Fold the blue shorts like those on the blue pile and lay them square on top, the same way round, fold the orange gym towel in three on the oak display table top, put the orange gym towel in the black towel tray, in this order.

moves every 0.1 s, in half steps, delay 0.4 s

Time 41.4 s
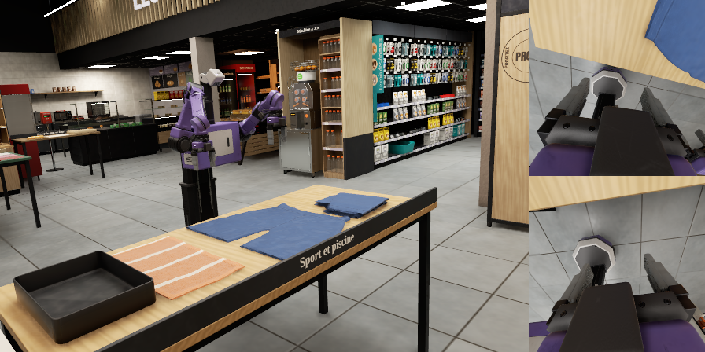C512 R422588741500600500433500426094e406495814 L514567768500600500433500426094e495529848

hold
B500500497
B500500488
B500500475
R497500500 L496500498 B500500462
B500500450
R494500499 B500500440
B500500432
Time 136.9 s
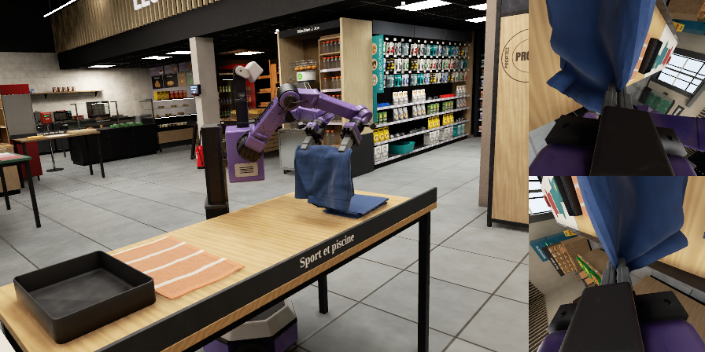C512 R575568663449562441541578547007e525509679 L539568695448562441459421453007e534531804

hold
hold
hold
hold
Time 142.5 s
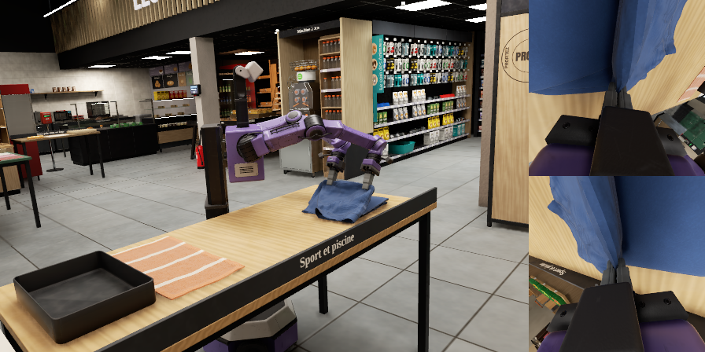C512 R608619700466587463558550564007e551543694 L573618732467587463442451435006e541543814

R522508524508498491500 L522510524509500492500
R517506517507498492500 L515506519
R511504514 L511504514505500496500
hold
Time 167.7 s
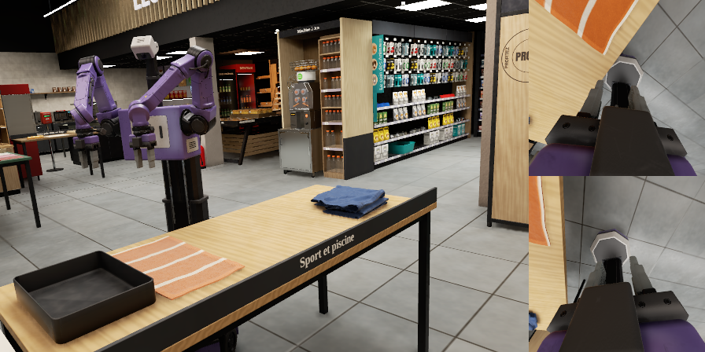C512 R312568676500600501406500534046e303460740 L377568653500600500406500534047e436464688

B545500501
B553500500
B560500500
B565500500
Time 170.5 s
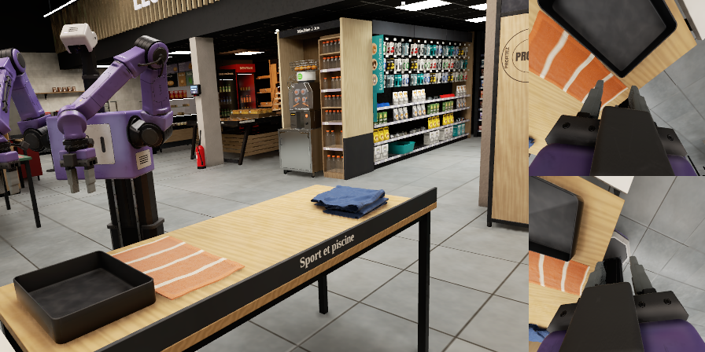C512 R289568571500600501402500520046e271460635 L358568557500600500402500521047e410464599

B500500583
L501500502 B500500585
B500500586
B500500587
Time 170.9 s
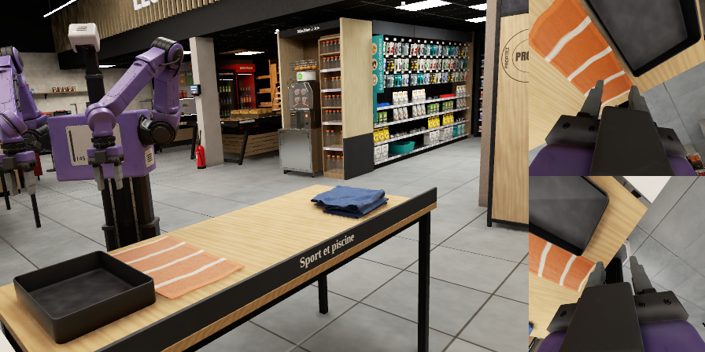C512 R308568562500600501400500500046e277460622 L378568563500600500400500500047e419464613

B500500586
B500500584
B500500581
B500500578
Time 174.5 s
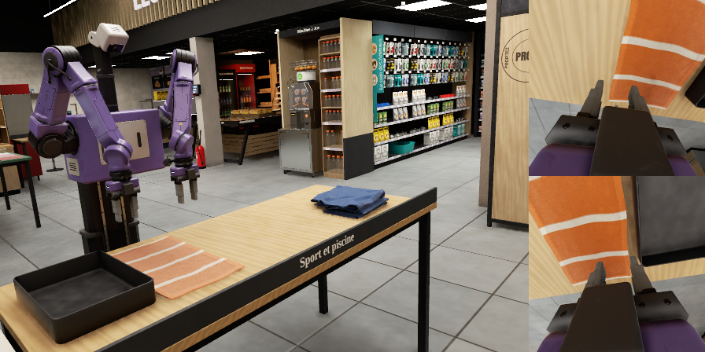C512 R379599575500600500428499431046e343467584 L422598617500600500428500431047e424469659

Re477510442 Le508502504
R500500500e473514437
Re471520431
R497506503e477522436 L497506503500500500497
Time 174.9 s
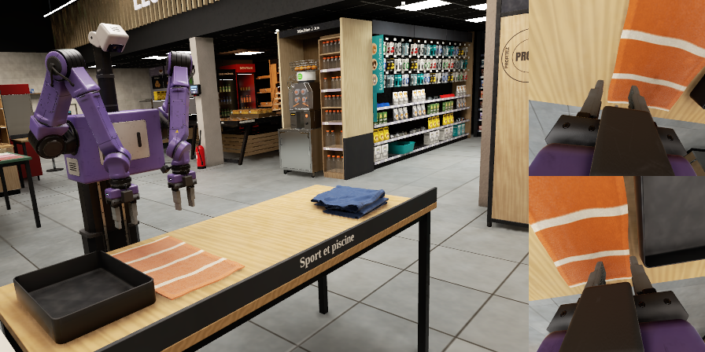C512 R378604577500600500428500431046e347471581 L419603619500600500428500431047e421471653

R490526513e509522470 L483526508
R480546523 L473548517
R473562534 L463562522500502500500
R473560534e582520567 L465560523
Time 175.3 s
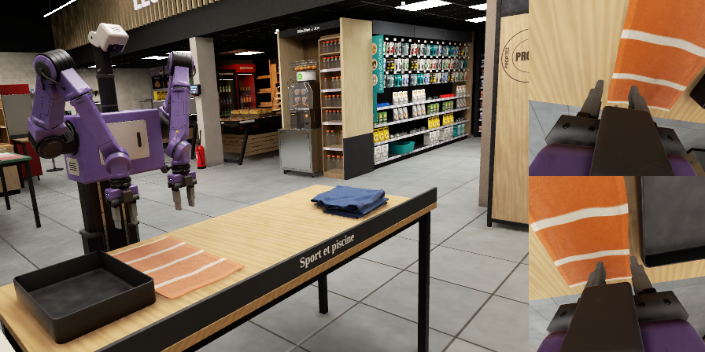C512 R377604578500600500428500431046e343472571 L419603619500600500428500431047e422471653

R480542526e560516552 L474542518e480526459
Le509516485
L493508503e535510502
Le548508512
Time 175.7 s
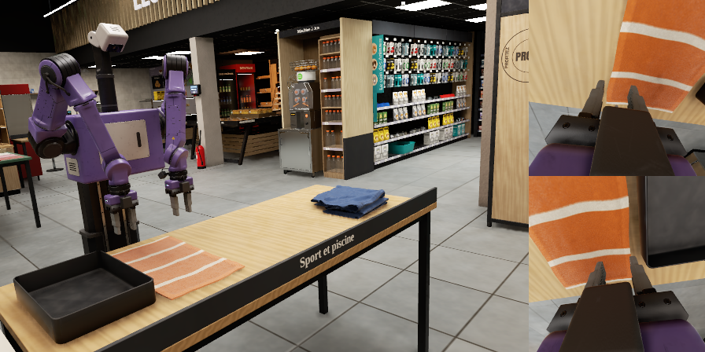C512 R375611581500600500428500431046e347476570 L415610621500600500428501431044e419474647

Le562512517
Le576518524
Le593526530
Le608538539
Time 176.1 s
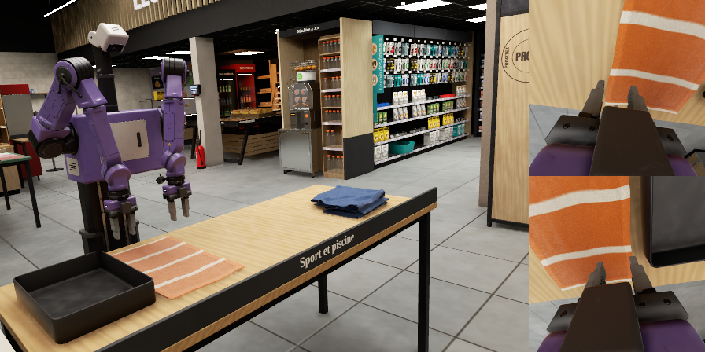C512 R373615583500600500428500431046e355478576 L412614623500600500427500431044e418477642

Le620554547
Le625570556
Le622584563
Le615598567
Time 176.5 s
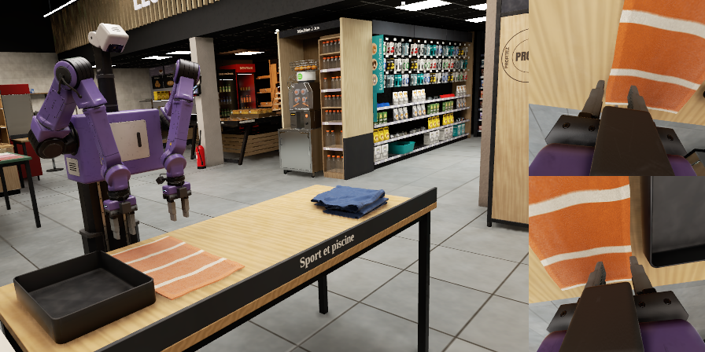C512 R373615583500600500428500431046e354478576 L412614623500600500427500431044e429480646

Le603606568
Le592618570
Le579624570
Re499502493 Le558606559
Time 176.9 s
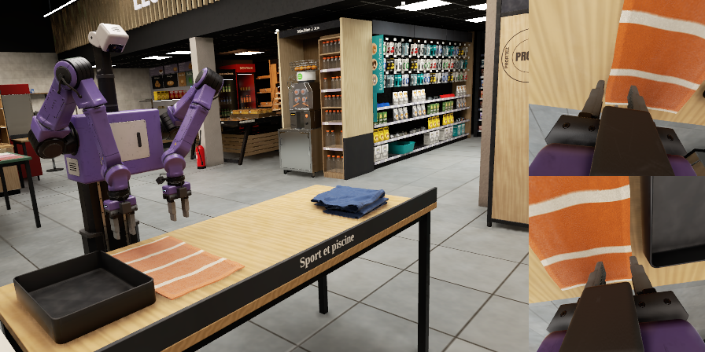C512 R373615583500600500428500431046e354478576 L412614622500600500427500431044e448490654

Re491506469
Re475516440
Re462526415
R499500498e452538398
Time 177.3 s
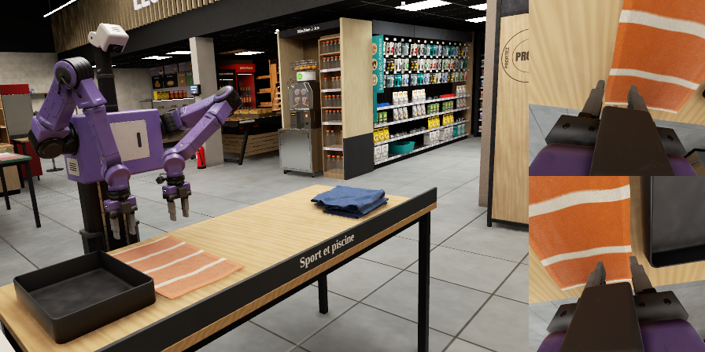C512 R373615583500600500428500431046e354478576 L412614622500600500427500431044e463507665

R500500500e443550387
Re436564385
Re430578387
Re426588395
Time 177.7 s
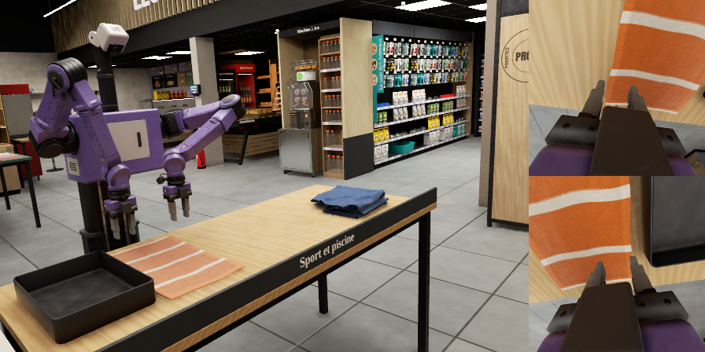C512 R373615584500600500428500431046e352480569 L413614623500600500427500431044e467516669

Re424598405
Re425606416
Re424610428
Re427614441
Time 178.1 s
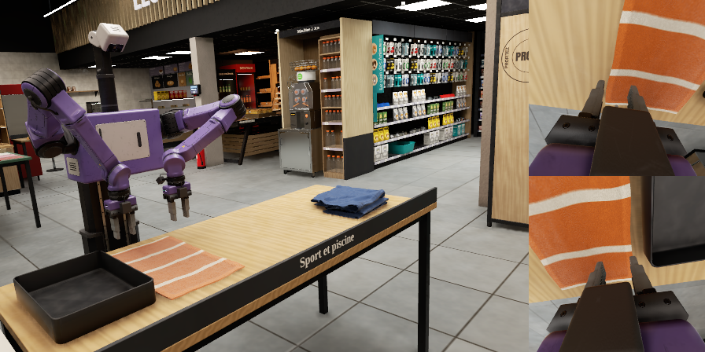C512 R373615584500600500428500431046e342489551 L413614623500600500427500431044e467516669

Re428616452
R498504501e440612466 L497502503
R487520513e463590479 L484518513
R473538527e491568492 L469538522
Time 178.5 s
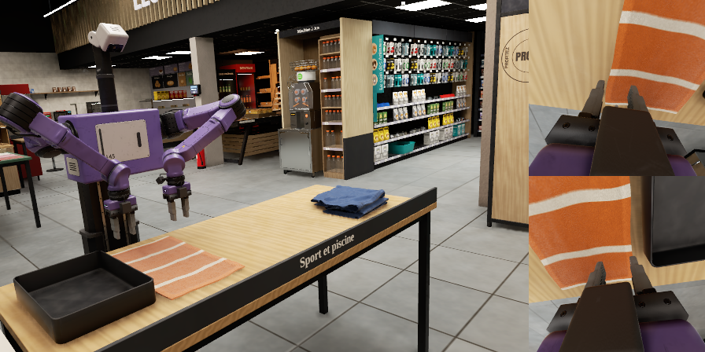C512 R373615584500600500428500431046e330504537 L412614622500600500427500431044e467516669

R461552541e512554498 L455554533
R456558551e523548500 L447560540
R451558554 L445560544
R450556556 L444558545e490556459
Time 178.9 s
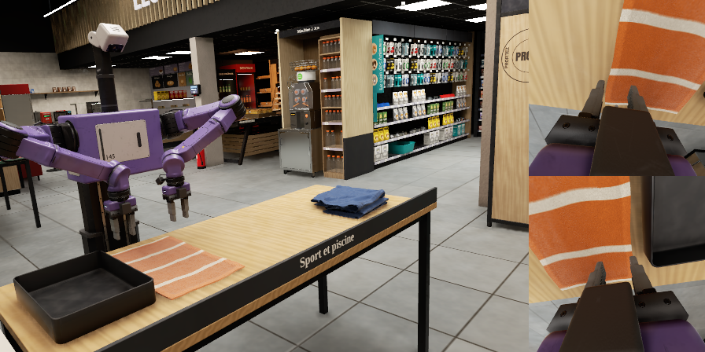C512 R372616585500600500428500431046e321522530 L411615623500600500427500431044e467516669

R448552554 L442554546e489560460
R450550553 L444552545
R455544549e522554511 L448546541
R458538544e514554512 L453540538
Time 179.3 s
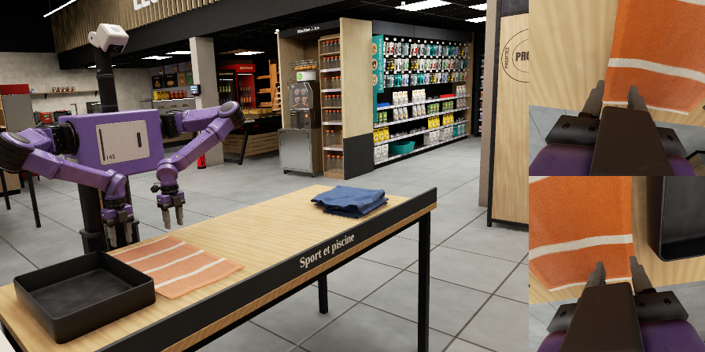C512 R365625592500600500428500431046e323530530 L403625629500600500427500431044e466522662

R463530537 L461532531
R468524531 L467526526
R478518523 L475518520
R484512518 L481512515
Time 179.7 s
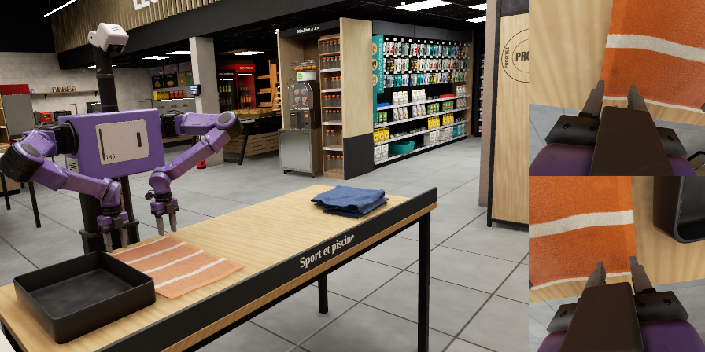C512 R357633600500600500428500431046e327538532 L395633636500600500427500431044e464532656

R490508510 L490508510
hold
hold
hold
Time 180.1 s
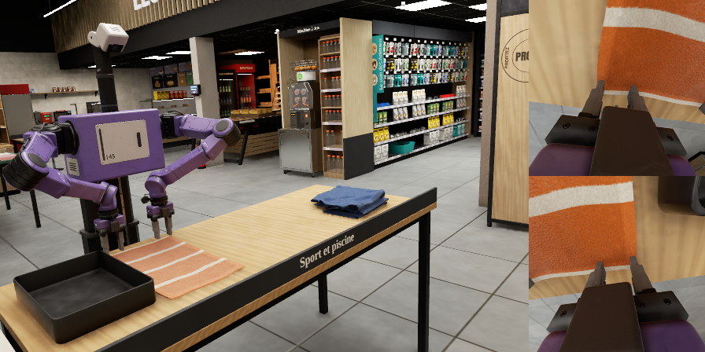C512 R352637605500600500428500431046e329545533 L390637640500600500427500431044e461538652

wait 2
R500502500 L500502500
R500504500 L500504500
R500506500 L500506500
L500506500
R500506500 L500506500
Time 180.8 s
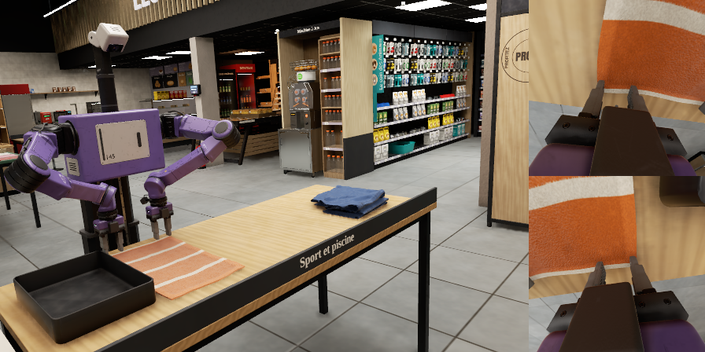C512 R352638606500600500428500431046e330546533 L389638641500600500427500431044e460540651

L500506500
R500506500 L500506500
R500506500 L500506500
R500506500 L500506500
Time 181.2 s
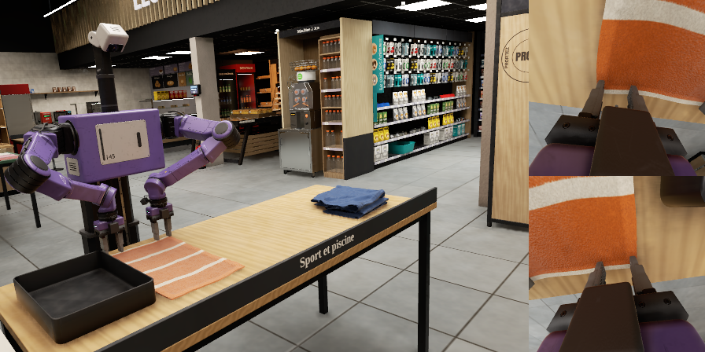C512 R352638606500600500428500431046e330547534 L389639641500600500427500431044e460540651

R498506501 L500506500
R498506501 L500506500
R500506500 L500506500
R500506500 L500506500
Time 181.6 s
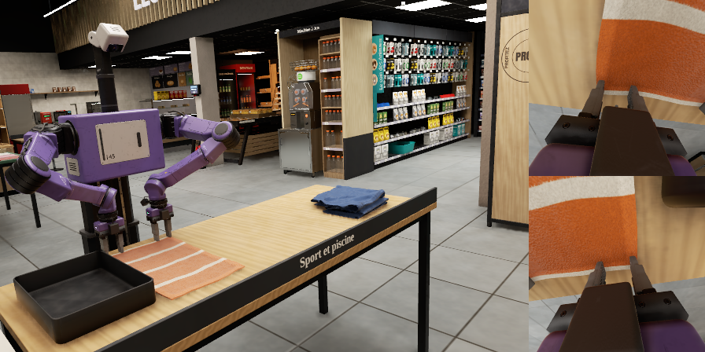C512 R352639606500600500428500431046e330547534 L389639641500600500427500431044e460541651

R500506500500502500497 L500506500
R500506500 L500506500
hold
hold
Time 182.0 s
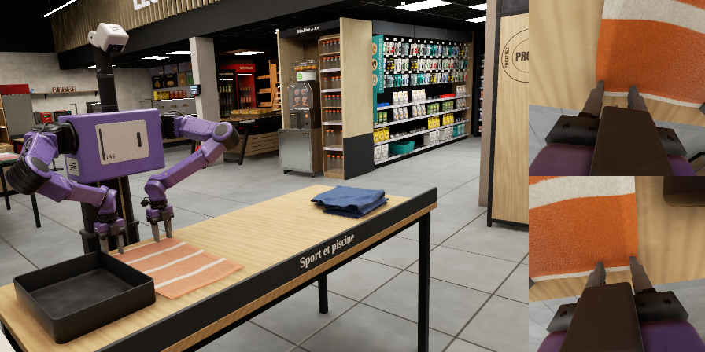C512 R352640606500600500428500431046e330548534 L389640641500600500427500431044e460542651

hold
L500502500
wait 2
R500502500500500500496 L500504500500500500493
R501504502 L499504498
R504504502500500500494 L497504497500500500493
R505504503 L496502495
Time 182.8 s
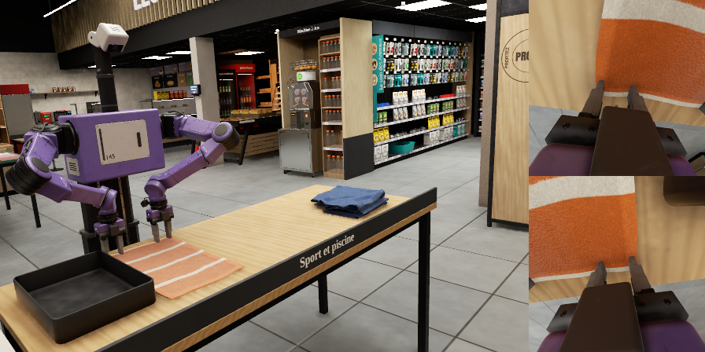C512 R352641606500600500427500431043e330548534 L389641641500600500427500431044e460542651

R505502503500500500495 L496504495500500500495
R505504503 L496504495
R505504503500500500494 L495504497500500500495
R505504503 L495504497
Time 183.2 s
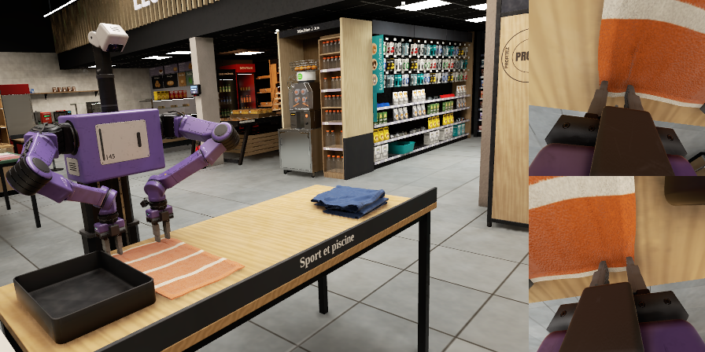C512 R352641606500600500427500431034e330548534 L389641641500600500427500431033e460542650

R505504503500500500495 L495504497500500500495
L496504495
R504504505501500502494 L496504495500500500494
R504504505 L496504495
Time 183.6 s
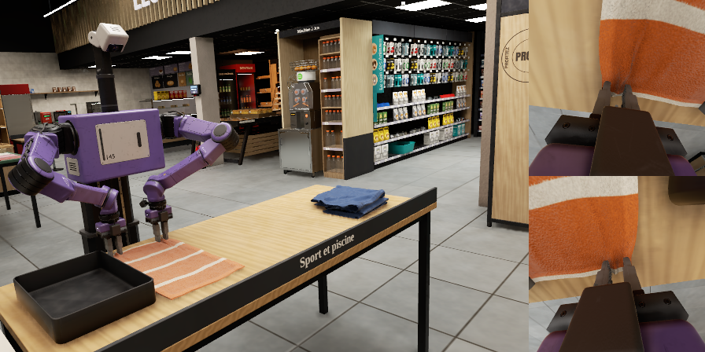C512 R353641607501600500428500431024e331549534 L388641640500600500427500431023e459542650

R504504505500500500496 L497504497500498500496
R505504503 L496504495
R505504503498500501496 L496504495501498502496
R505504503 L496506495
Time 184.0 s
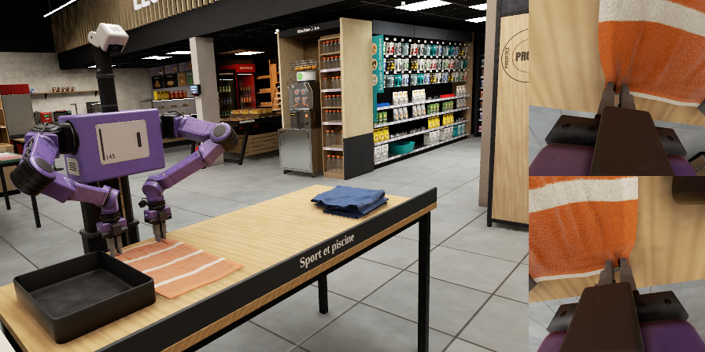C512 R353641608500600500428501431014e332549535 L387641640500600499427500432014e458543649

R504504502 L497504497
R504504502 L496504495
R504504502
hold
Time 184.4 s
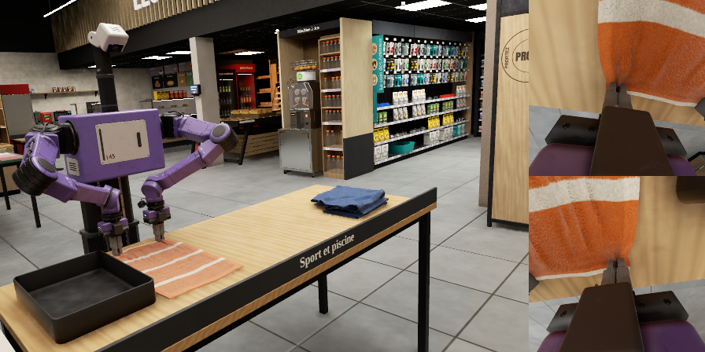C512 R354641609501600500428500431006e334549535 L386641639500600500428499431005e458543648

hold
L499504498
hold
hold
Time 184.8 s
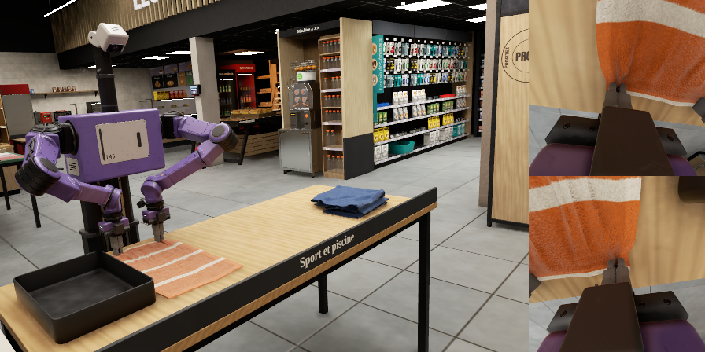C512 R355641609500600500428500431005e335549536 L386641638500600500428500431005e458543648

R501502502503500500500 L499502498
R503500500 L500500497501502502500
R503496500505500503500 L500494497505502503500
R502490499507500505500 L500490497507500505500
R503484497509502508500 L503484497508500507500
R505478496510500510500 L505478496510500510500
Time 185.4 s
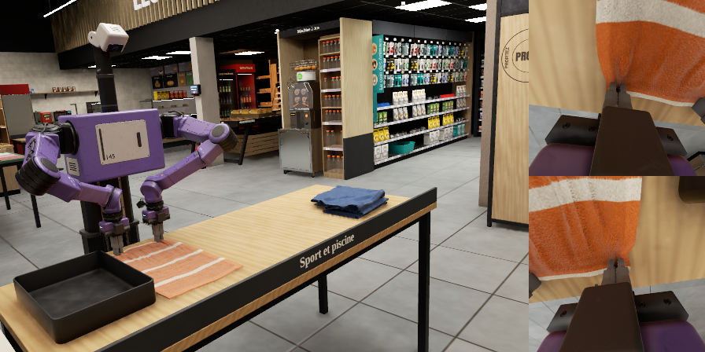C512 R355640609500600500428500431005e335549536 L385641638500600500428500431005e457543647

R505472493513500510500 L505472493512500511500
R508468491514500512500 L508468491513500513500
R510464490516500513500 L510464490514500514500
R513462487517500515500 L511462488517500515500
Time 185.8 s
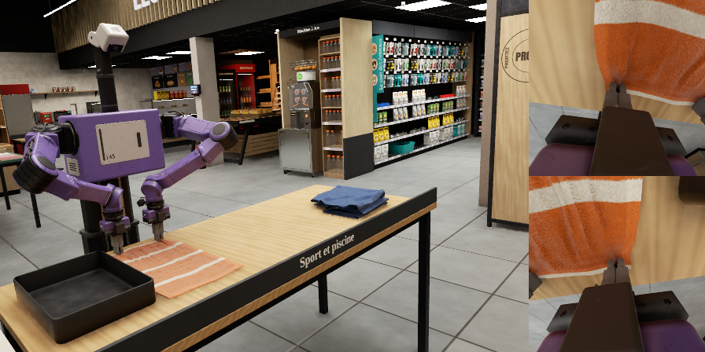C512 R355639609497600504427500431005e334548535 L386639638497600504427500431005e458541648

R514460486516500513500 L513458484514500514500
R517456483513500513500e478464489 L515456483513500513500e518472526
R519454479512500511500e477466490 L519452479512500511500
R522452477510500510500e479468493 L522452477510500510500
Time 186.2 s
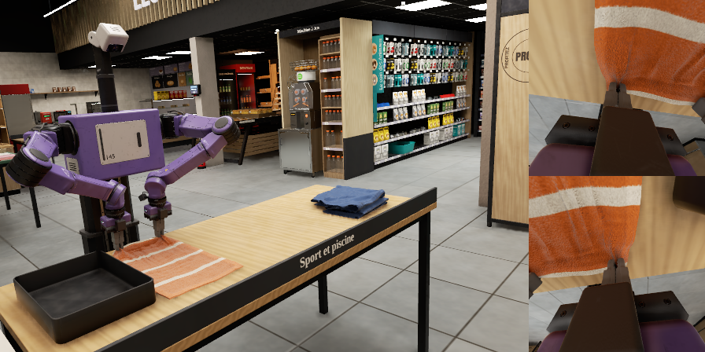C512 R356634607490599511428501431005e332542533 L387634637490599511427500431005e461536651

R524452473510500510500e481468495 L526452472510500510500
R529454469509500508500e483468495 L527454470510500510500
R531458468509500508500e485474494 L529458466509500508500
R532464467509500508500 L532464467509500508500
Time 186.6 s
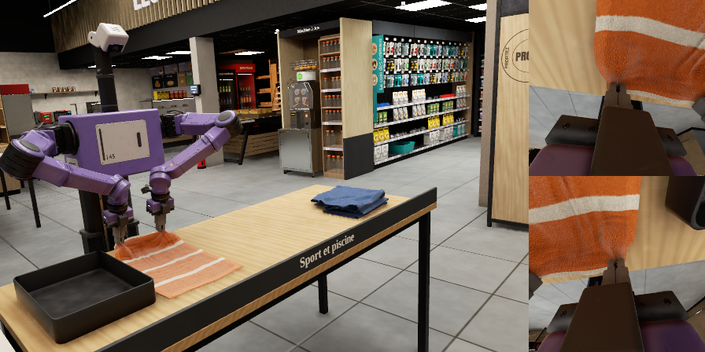C512 R359627605483597518428501431005e328536532 L390627634483597518427500431005e463531655

R534468465510500510500 L534468465509500508500
R534472463510500510500 L535472464509500508500
R537476460509500508500 L537476460509500508500
R539478459509500508500e504494499 L539478459509500508500e501502504
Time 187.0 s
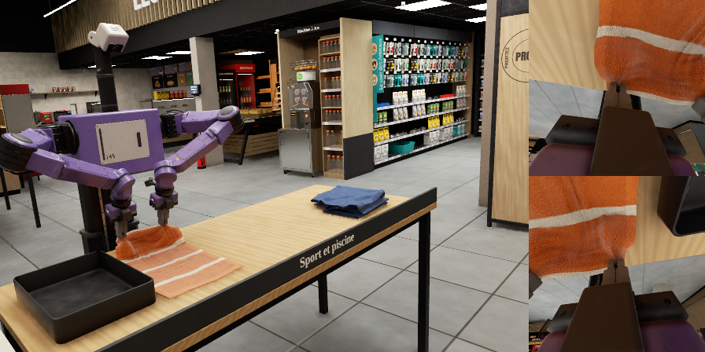C512 R363620600479595523428501431005e325531531 L394619629478595523427500431005e465527659

R540482458509500508500e506496501 L539482456509500508500
R540484458508500509500e508504501 L539484456509500508500
R540490458508500509500e515506503 L540490458509500508500
R539496459509500508500e522506505 L539496459509500508500
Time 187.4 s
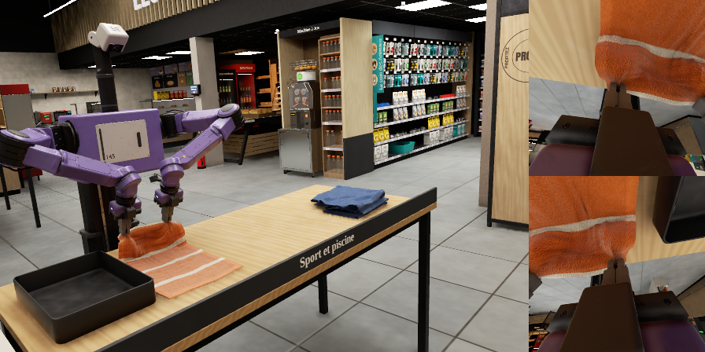C512 R369615594474592528427501431005e324528530 L400615623474593527427500431005e466524661

R539502459509500508500e525508506 L539504459510500510500
R539510459509500508500e528514506 L539510459510500510500
R539518459509500508500 L539518459510500510500
R539524459509500508500 L539522459509500508500
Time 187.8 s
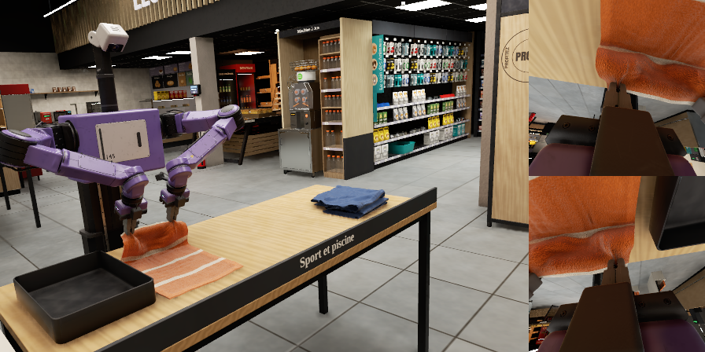C512 R375613587470590533427500431005e326528531 L406613616470590532427500431005e466525660

R537526460509500508500 L537526460509500508500
R535530464509500508500 L535530464509500508500
R532532467509500508500 L532532467509500508500
R531534468509500508500 L529534469508500509500
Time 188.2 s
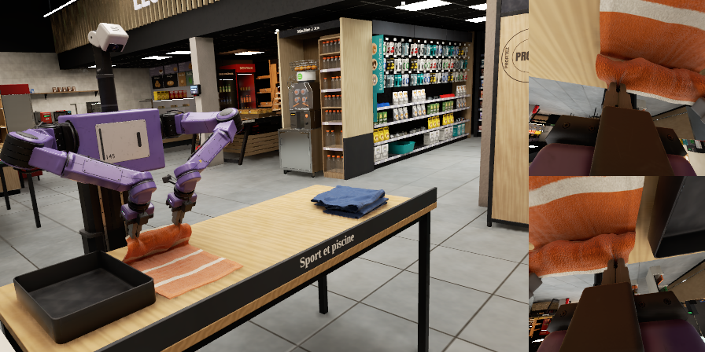C512 R382614581466586537427501431005e330530532 L412614610465586537427500431005e464528657

R527538470509500508500e534538517 L529538469506500508500
R526540472509500508500e536542520 L526542472506500508500
R524544476508500507500e535544521 L526544474508500507500
R522544477506500508500e534542524 L522544477508500507500
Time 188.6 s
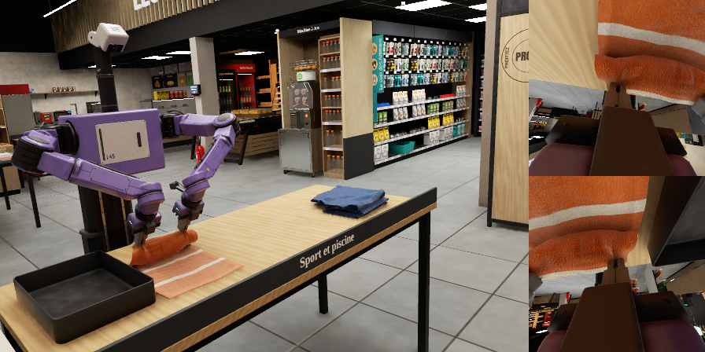C512 R387619575461582542427501431005e336534534 L418619604461582542427501431005e462533652

R519544479505500506500e533540525 L518544481507500505500
R517540483505500506500 L515540483507500505500
R513534487 L513534487504500505500
R508530491504500502500 L510530490504500505500
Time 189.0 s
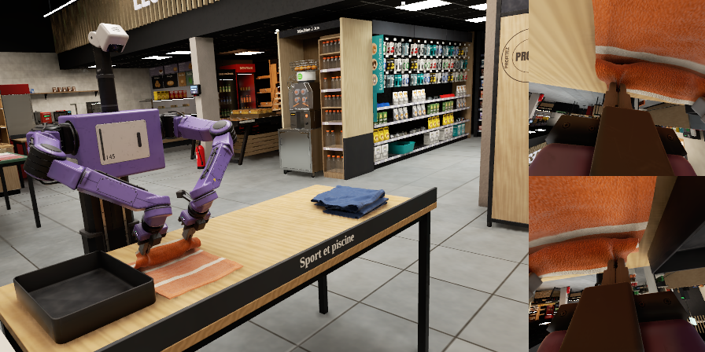C512 R392625570458578546427501431005e342540537 L422625599458579545427500431005e458539647

R507524492 L507522492
R503518495501500502500 L503518495
R503510497501500502500
hold
